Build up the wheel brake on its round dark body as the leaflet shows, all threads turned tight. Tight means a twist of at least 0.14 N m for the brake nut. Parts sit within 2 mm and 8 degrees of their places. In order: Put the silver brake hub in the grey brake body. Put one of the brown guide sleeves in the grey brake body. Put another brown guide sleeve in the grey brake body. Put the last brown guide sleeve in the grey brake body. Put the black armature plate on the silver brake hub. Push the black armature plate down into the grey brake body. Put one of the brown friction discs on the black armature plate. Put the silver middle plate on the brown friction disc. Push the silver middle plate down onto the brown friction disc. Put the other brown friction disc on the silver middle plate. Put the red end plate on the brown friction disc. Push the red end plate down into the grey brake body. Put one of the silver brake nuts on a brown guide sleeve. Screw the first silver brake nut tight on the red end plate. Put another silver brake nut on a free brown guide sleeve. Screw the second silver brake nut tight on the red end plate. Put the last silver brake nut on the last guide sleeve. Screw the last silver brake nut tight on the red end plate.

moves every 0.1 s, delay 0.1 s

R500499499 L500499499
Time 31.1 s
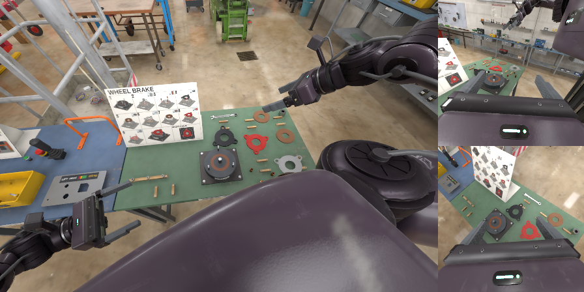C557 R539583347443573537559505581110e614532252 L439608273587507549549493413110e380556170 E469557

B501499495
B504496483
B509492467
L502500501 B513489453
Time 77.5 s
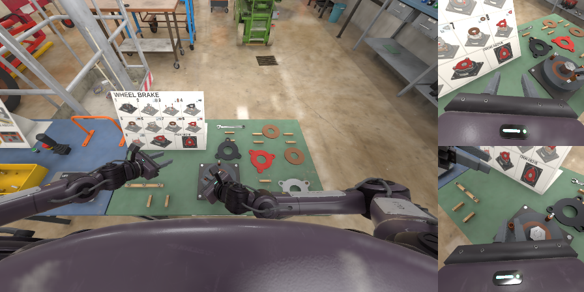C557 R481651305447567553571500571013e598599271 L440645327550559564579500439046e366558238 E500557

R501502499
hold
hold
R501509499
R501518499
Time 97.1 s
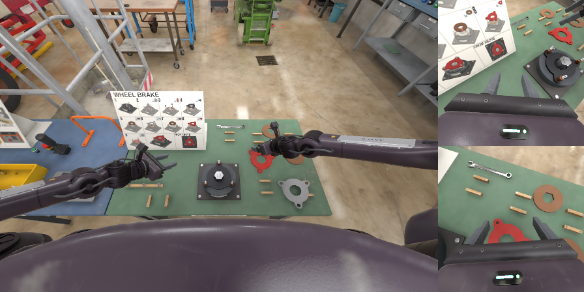C557 R551660356482578560592492538096e614559278 L444646325549564559577501436046e366557241 E500557

R530500540509515505500 L494497503503498497500
R530501539509514505505
R527504535508512505500
R522505531506510504500 L501499499
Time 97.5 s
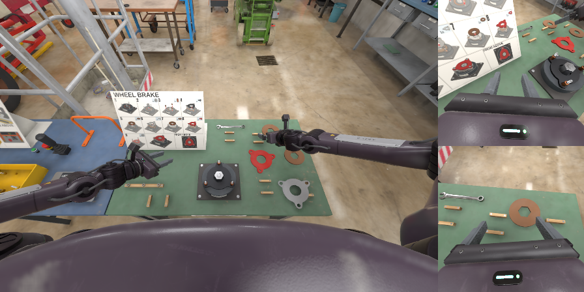C557 R564660374491568572599496516108e612564280 L440645328550559564579500439046e365556240 E500557

R514507521504507502500e487509513
R507508513503504501500
R502505505
hold
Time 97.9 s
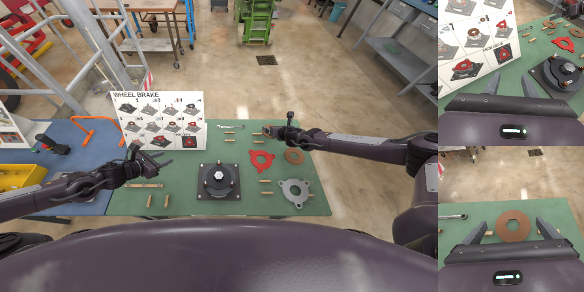C557 R571664385496563578600500505108e607568284 L441645328550559564579500439046e365556239 E500557

hold
hold
R501508502500502500500
R501516505500504500500
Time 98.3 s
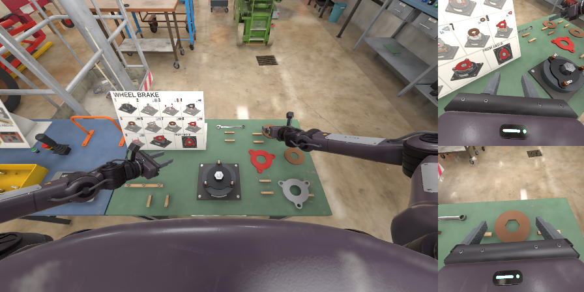C557 R571664385496563578600500505108e607568284 L441645328550559564579500439046e365556240 E500557

R500518506
R500516506500501500500
R500514505
R500511504
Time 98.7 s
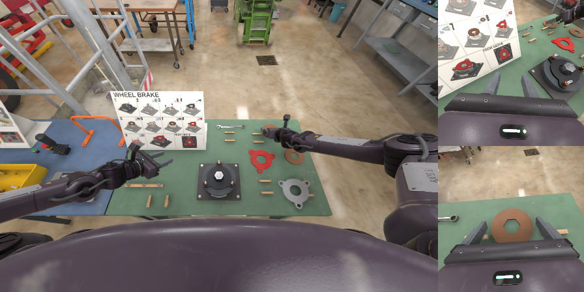C557 R571672388499563578600500501108e602573287 L441645328550559564579500439046e366556239 E500557

R501506502
hold
R500499499
R500499499500500500460
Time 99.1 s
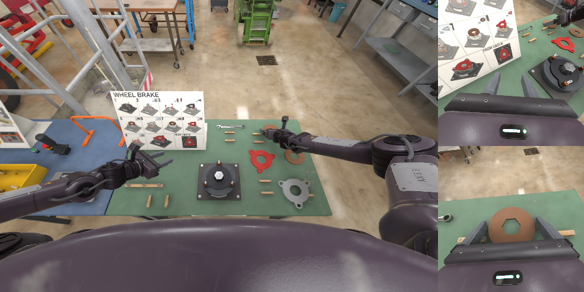C557 R571675390499563578600500501108e599576289 L441645328550559564579500439046e365556239 E500557

R500499499500500500460
R500499499500500500460
hold
R500499499500500500460
R500499499500500500490
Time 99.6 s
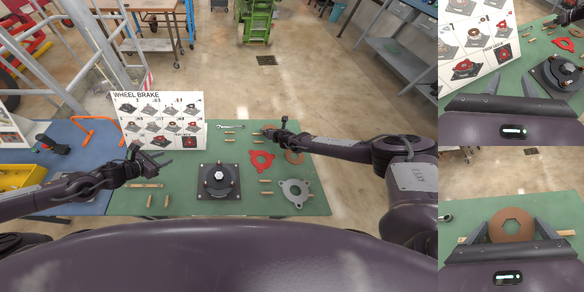C557 R571675390499563577600500501103e599576289 L441645328550559564579500439046e365556239 E500557

R501499499500500500490
R501499499500500500490
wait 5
R497487496501499500500
R493476492501497500500
R482474482500493500500
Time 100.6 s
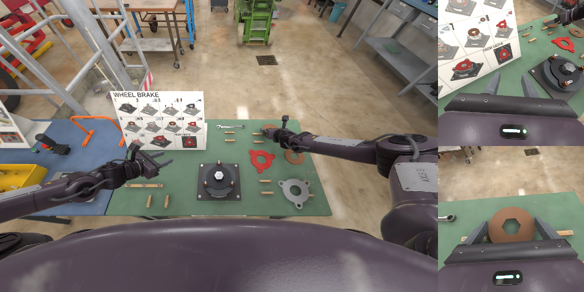C557 R570670388498563578600500503103e602573287 L441645327550559564579500439046e365556239 E500557

R471480471500489500500
R464485465500487500500
R461488463500485501500e510490492
R460488463500484501500e508490494
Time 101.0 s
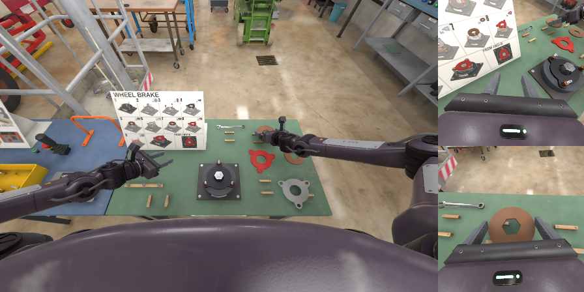C557 R555663374483563576598500522103e609567283 L441645328550559564579500439046e365556240 E500557

R460489462500484500500e507492494
R460489461500485500500e505495495
R461489460500485500500e506499492
R461489461500485500500e506503491
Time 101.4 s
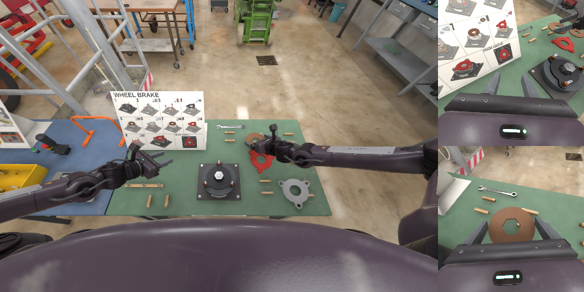C557 R540659359468563571591500541103e612565280 L441645328550559564579500439046e366557240 E500557

R461489461500484501500e503502495
R461489461500484501500
R461488461500485500500
R461489460500485500500
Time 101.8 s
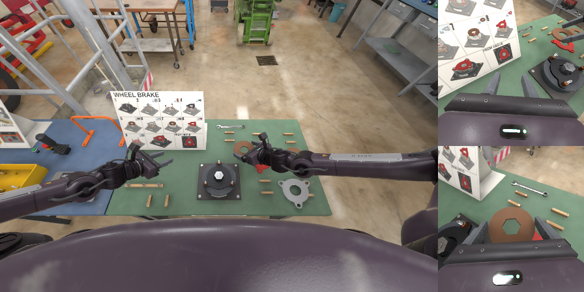C557 R521654340451563560577500563103e614565278 L441645328550559564579500439046e365556240 E500557

R461489460500485500500
R461490459500484501500
R462492460500485501500e491501512
R465498463500486500500
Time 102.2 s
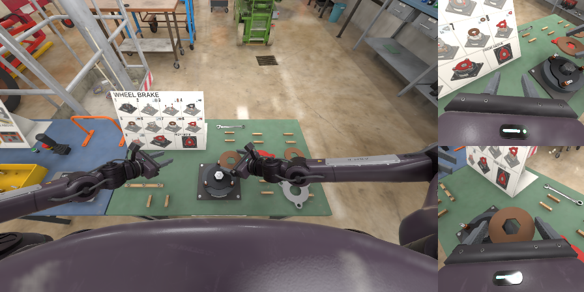C557 R506650325439563549563500578103e612565279 L441645328550559564579500439046e366556240 E500557

R470503468500488500500e488512510
R481509479500492500500e492516503
R492512489500496500500e495513501
R498508495
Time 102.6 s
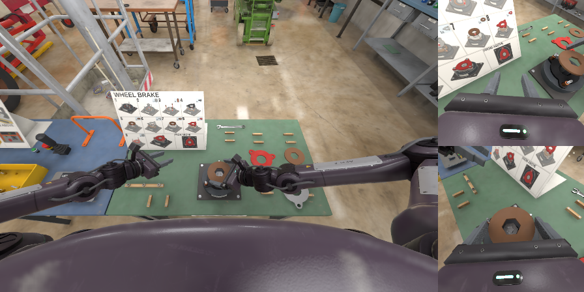C557 R495653314433563539550500586103e608570283 L441645328550559564579500439046e366557240 E500557

hold
hold
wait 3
R502500499
hold
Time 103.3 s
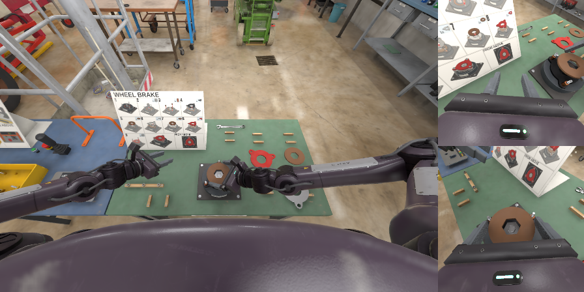C557 R494654313433563539550500587103e607571283 L441645328550559564579500439046e366556240 E500557

hold
hold
R501501499500499500500
R501504499499499500500
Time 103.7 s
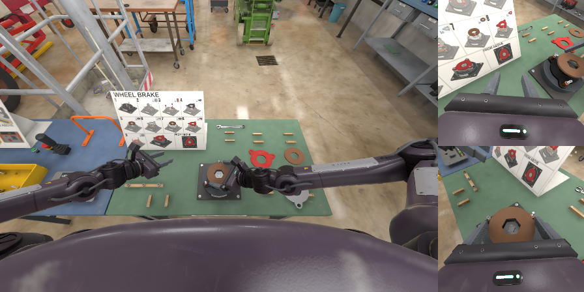C557 R494654313433563539550500587103e607571283 L441645328550559564579500439046e366556240 E500557

R501507499
R501509499
R501506498
hold
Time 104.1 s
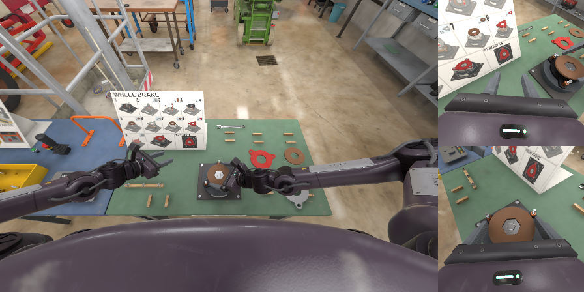C557 R494658313433564537549501587103e606572284 L441645328550559564579500439046e366556240 E500557

R501499499
hold
R501500499
R501508499
R500516499
R500512499
